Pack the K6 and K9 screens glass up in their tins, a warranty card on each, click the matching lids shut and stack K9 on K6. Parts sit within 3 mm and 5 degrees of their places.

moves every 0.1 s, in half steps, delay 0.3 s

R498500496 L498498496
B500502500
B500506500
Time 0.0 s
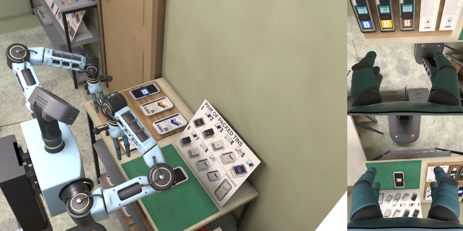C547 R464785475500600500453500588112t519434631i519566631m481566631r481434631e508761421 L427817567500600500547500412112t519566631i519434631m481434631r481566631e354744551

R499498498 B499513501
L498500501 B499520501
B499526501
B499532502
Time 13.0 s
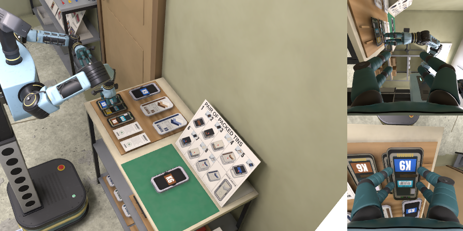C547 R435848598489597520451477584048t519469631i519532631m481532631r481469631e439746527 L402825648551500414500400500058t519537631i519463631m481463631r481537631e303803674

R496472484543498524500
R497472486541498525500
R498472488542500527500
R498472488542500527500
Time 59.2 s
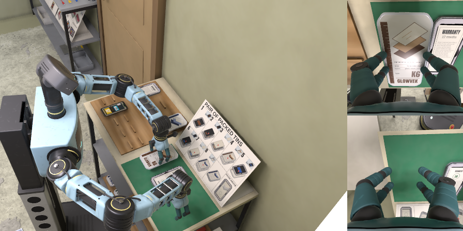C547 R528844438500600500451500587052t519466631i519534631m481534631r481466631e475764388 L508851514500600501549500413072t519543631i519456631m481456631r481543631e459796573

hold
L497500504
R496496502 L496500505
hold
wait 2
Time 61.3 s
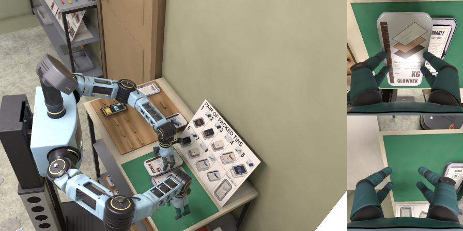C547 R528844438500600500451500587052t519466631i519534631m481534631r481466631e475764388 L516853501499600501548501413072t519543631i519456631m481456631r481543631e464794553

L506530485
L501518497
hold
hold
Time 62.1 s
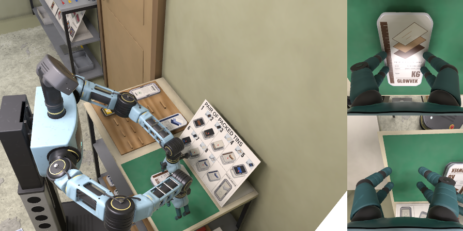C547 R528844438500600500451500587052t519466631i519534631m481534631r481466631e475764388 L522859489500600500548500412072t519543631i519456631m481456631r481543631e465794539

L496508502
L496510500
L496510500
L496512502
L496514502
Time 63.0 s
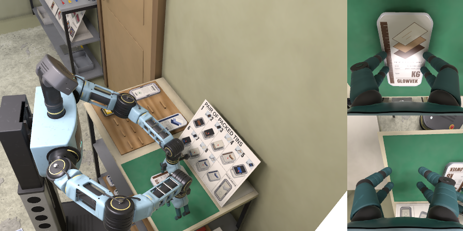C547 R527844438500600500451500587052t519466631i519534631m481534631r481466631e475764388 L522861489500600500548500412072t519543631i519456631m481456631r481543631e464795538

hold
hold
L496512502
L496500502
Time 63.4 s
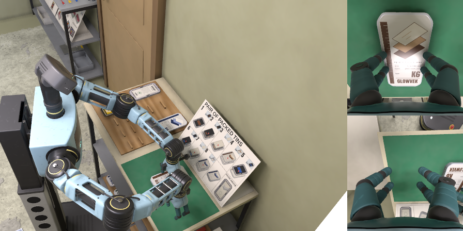C547 R527844438500600500451500587052t519466631i519534631m481534631r481466631e475764388 L522862489500600500548500412072t519543631i519455631m481456631r481543631e464795538

L496488502
L496478502
L496476502
hold
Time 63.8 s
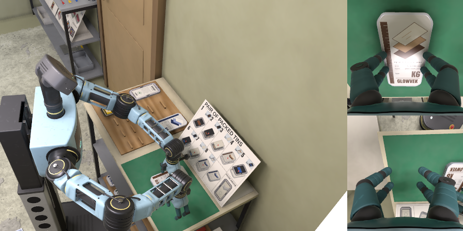C547 R528845438500600500451500587052t519466631i519534631m481534631r481466631e475764388 L522861489500600500548500412072t519543631i519455631m481456631r481543631e464795539

hold
hold
hold
L496502502
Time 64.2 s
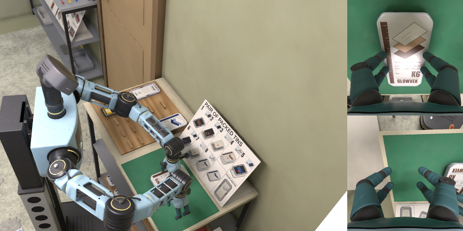C547 R528844438500600500451500587052t519466631i519534631m481534631r481466631e475764388 L522859489500600500548500412072t519543631i519455631m481456631r481543631e465794540

L496508502
L496514502
L498516501499502498500
hold
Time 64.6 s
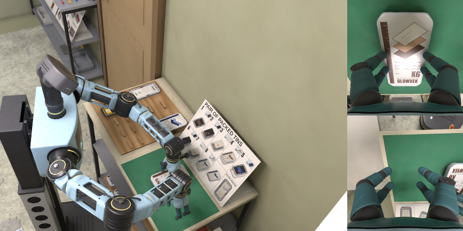C547 R528844438500600500451500587052t519466631i519534631m481534631r481466631e475764388 L522859489500600500548500412072t519543631i519455631m481456631r481543631e465794540

hold
L496500502
hold
hold
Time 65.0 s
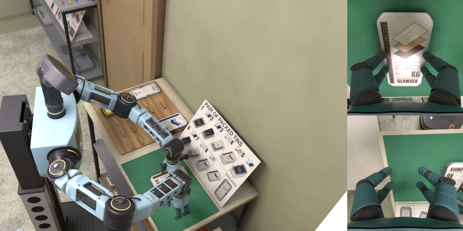C547 R528844438500600500451500587052t519466631i519534631m481534631r481466631e475764388 L522861489500600500548500412072t519543631i519456631m481456631r481543631e464795539

hold
L496500502i500533495
Lt500484499i500525498m500525498r500477498
Lt500497501i500508501m500508501r500494501
Lt500506500i500496500m500496500r500505500
Lt500507500i500494500m500494500r500507500
Lt500508500i500492500m500492500r500508500
Lt500504500i500493499m500492499r500508499
Lt500501500i500494499
Lr500502499
L496498502r500499500
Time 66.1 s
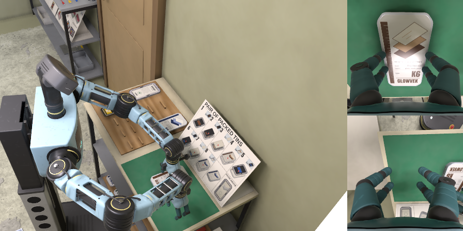C547 R528844438500600500451500587052t519466631i519534631m481534631r481466631e475764388 L522861489500600500548500412083t519550631i519451631m481452632r481549631e464795539

L496496502i500501500m500501500r500498500
L496494502i500503500m500502500
L496488502r500498500
L497464504
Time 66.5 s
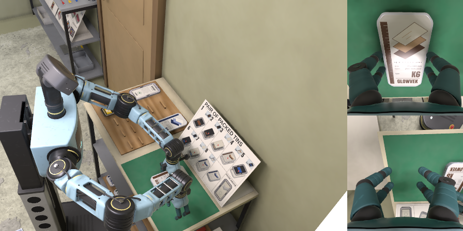C547 R528844438500600500451500587052t519466631i519534631m481534631r481466631e475764388 L522862489500600499548499412088t519551631i519447630m481447631r481552631e464795539

L494440510
L482430537500498500500
L465438569
L453460601
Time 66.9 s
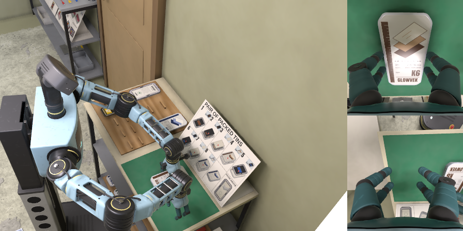C547 R528844438500600500451500587052t519466631i519534631m481534631r481466631e475764388 L522859489500600499548499412085t519550631i519449630m481449631r481550631e465794541

L445478619501498502500
L441492626
L439498627
L439500627502498504500e444510615
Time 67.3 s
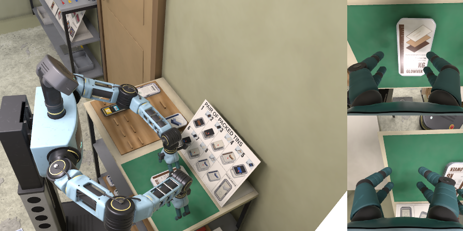C547 R528844438500600500451500587052t519466631i519534631m481534631r481466631e475764388 L517849500501600499548499412085t519550631i519450630m481449631r481550631e464793560

L439500627
L440500628502496504500
L443500629
L454502632
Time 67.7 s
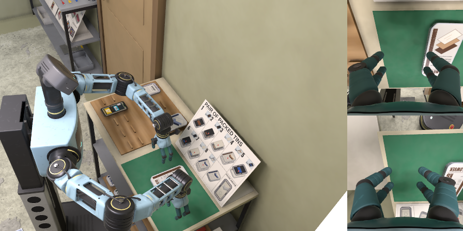C547 R528844438500600500451500587052t519466631i519534631m481534631r481466631e475764388 L508849520501600500549499413085t519550631i519450630m481449631r481550631e455794580

L468502634501498502500
L493500634
L520500628
L551500618
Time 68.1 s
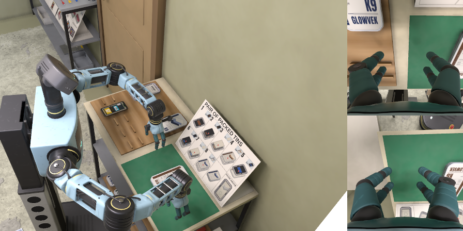C547 R528844438500600500451500587052t519466631i519534631m481534631r481466631e475764388 L500849541501600500550499414085t519550631i519450630m481449631r481550631e442793596

L574500606
L584500591
L584502579
L570510562
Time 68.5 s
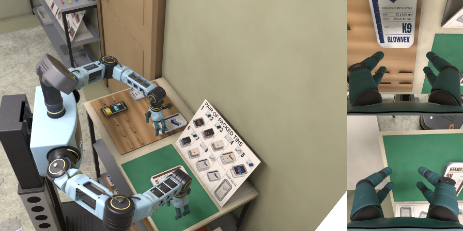C547 R528844438500600500451500587052t519466631i519534631m481534631r481466631e475764388 L504849561500600500551500414085t519550631i519450630m481449631r481550631e438790600

L552518545
L530516525
hold
L504502503
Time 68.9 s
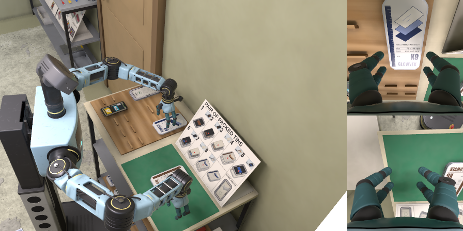C547 R528844438500600500451500587052t519466631i519534631m481534631r481466631e475764388 L517850574499600499551500414085t519550631i519450630m481449631r481550631e444790595

L500500500
hold
hold
hold
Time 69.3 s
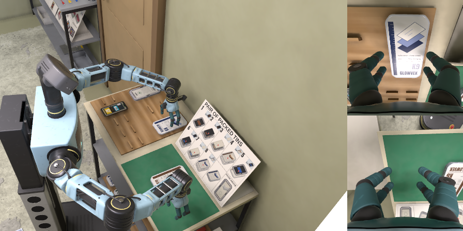C547 R528844438500600500451500587052t519466631i519534631m481534631r481466631e475764388 L520852576500600500551500414085t519550631i519450630m481449631r481550631e445790594

hold
hold
L498498496
hold
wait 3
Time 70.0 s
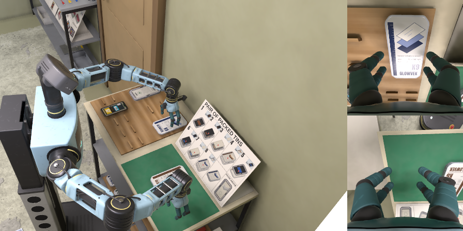C547 R528844438500600500451500587052t519466631i519534631m481534631r481466631e475764388 L520852576500600500551500414085t519550631i519450630m481449631r481550631e445790594

L501516497
L503534496
L503546496
L501542497
L500528500
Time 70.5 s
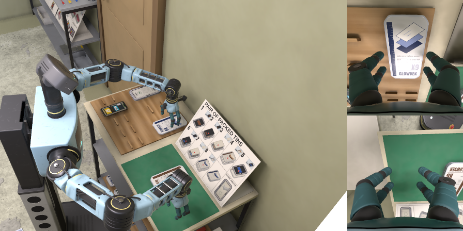C547 R528844438500600500451500587052t519466631i519534631m481534631r481466631e475764388 L520854576500600500551500414085t519550631i519450630m481449631r481550631e446791593

hold
hold
L497502499i500500501m500501501
hold
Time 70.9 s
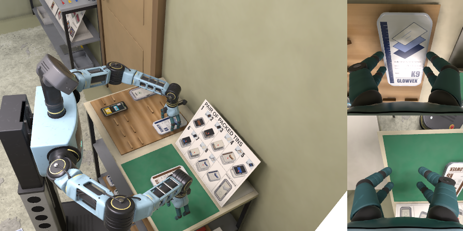C547 R528844438500600500451500587052t519466631i519534631m481534631r481466631e475764388 L521859576500600500551500414085t519550631i519450630m481449631r481550631e446793592

hold
Lt500495500i500506500m500507500r500494500
Li500508500m500511500
Lt500499500i500505500r500494500
Lt500501500i500506500m500505500r500493500
R498498501 Li500506500m500501500
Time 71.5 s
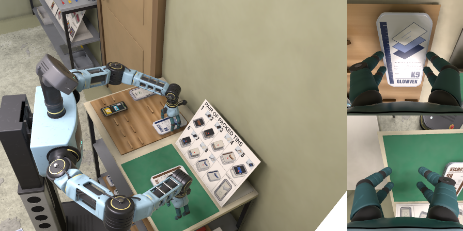C547 R528844438500600500451500587052t519466631i519534631m481534631r481466631e475764388 L521860575500600501551500414083t519549631i519450631m481450631r481549631e447793592

hold
Lt500495501m500506501r500495501
Lt500492500i500510500m500512500r500490500
Lt500489500i500515500m500516499r500485500
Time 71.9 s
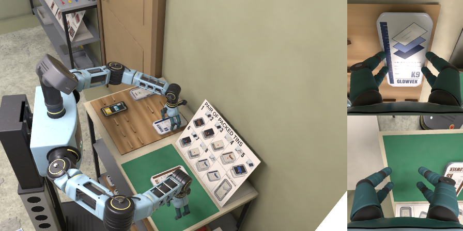C547 R528844438500600500451500587052t519466631i519534631m481534631r481466631e475764388 L521859575500600500551500414078t519549631i519455631m481455631r481543630e446793592

hold
L496488502
L494462506
L483444523
